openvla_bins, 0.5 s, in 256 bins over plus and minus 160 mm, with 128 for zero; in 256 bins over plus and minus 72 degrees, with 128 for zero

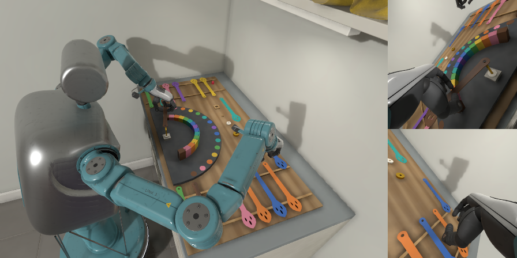R 255 107 773, -1 74 67, 84 -36 41, 13, tips 17 27 107, 17 67 108, 6 43 74. L -132 -81 1022, -1 72 70, -100 3 -4, 6, tips 18 -31 106, 18 -61 108, 6 -43 70. Base. Camera 719, 1 -74 -67

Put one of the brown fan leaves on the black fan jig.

128 128 128 128 128 128 34 128 128 128 128 128 128 128 128 128 128 132 131 128 128 128 10 128 128 128 128 128 128 128 128 128 128 128 128
